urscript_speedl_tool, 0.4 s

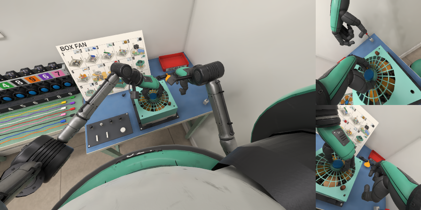R 98 444 354, -3 100 2, -26 -2 96, 16, tips 16 23 106, 18 65 107, 6 44 73, -10 40 65, -21 39 59. L -24 504 343, 0 100 0, -94 0 -34, 38, tips 16 -24 124, 24 -76 125, 5 -77 125, -10 -40 63, -21 -39 57. Base. Head -15 59. Camera 1421, 0 86 50, 100 -1 0

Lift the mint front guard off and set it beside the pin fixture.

speedl(in_tool([0.000, 0.000, 0.000, 0.00, 0.00, 0.00]), a=5) # right
rq_move(214) # right
set_thumb([0.003, 0.009, 0.001]) # right
set_index([0.000, 0.007, 0.004]) # right
set_middle([0.000, 0.000, 0.003]) # right
set_ring([0.000, -0.001, 0.003]) # right
set_little([0.001, -0.003, -0.001]) # right
speedl(in_tool([0.000, -0.001, -0.100, 0.01, 0.00, 0.01]), a=5) # left
rq_move(194) # left
set_thumb([0.000, 0.000, 0.000]) # left
set_index([0.001, 0.004, -0.001]) # left
set_middle([0.001, 0.005, -0.001]) # left
set_ring([0.000, 0.000, -0.007]) # left
set_little([-0.001, -0.001, -0.006]) # left
set_base([0.000, 0.000, 0.000])
set_head([0.00, 0.00])
